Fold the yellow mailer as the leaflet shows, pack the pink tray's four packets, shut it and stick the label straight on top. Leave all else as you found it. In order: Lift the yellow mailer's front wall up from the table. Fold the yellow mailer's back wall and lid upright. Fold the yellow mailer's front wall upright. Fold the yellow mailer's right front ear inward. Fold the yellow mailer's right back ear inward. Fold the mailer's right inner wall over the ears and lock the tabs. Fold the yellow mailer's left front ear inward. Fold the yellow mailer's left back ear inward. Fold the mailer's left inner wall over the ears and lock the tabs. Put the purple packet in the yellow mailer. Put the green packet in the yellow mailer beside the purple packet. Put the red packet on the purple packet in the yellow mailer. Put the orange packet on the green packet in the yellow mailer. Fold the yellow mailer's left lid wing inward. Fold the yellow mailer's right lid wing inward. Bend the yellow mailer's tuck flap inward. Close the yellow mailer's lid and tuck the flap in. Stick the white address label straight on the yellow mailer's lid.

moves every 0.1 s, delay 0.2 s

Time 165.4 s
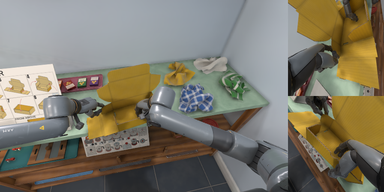C547 R501638343503599488447512584060t517509624i527585625m506584624r484586621e589605282 L438637346486598511446502416000t537423594i530389620m506460565r487462559e376553260

L537509494497505491500t498498501i500500499
R502508500 L540508506498506495500t497498502
L537506516t496498502i500499500
R501509500t500501500m500513501 L530506524
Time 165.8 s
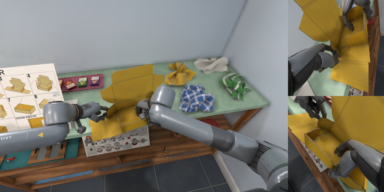C547 R501638343503599488447511584061t517508624i527585625m506586625r484586621e590605283 L448638341502600507449507414000t539424592i529391621m506460565r487462559e376555260

Rt500506500i500498500m500501500r500495500 L521506525501507502500t495498503
Rt501513500i500495500m500495500 L513506515i500499500
Rt501521499i499491499m500492499 L508506505t496498503
R498508500t501524499i499491500m500492500 L506506500t496498503
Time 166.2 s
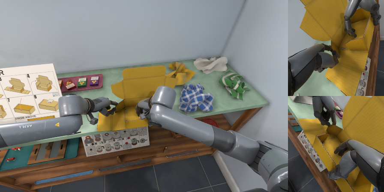C547 R501638343503599489447511584067t516504623i527585625m506591625r484585621e590605282 L456639350506600506448508415000t537423593i530390620m506460565r487462559e381559269

R499508501t501520499i500496500 L505506497
Rt501513500i500501500m500497501 L502506491500507502500t496499503i500502501
Rt501509500i501505500m500499501 L497505484500511503500t497500504i500504501
Rt500507500i501506500m500500501 L491504478500515503500
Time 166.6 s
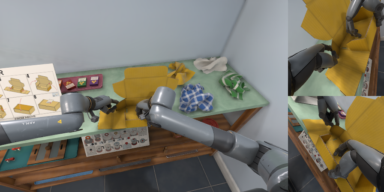C547 R501638343503599488447511584056t517508623i526575625m506586623r484581621e590605282 L457639351506600506447508416000t535422593i530387619m506460565r487462559e382559270

R501506503t500506500 L488504477501518502500t496502505e495471494
Rt501506501i501505501m500503502 L490503483502517502500e500470500
R500506502t502505501i500505501 L495502491502515502500t496502506e504473506
Rm500503502 L498502494501515502500t496503506i500504502e508474510
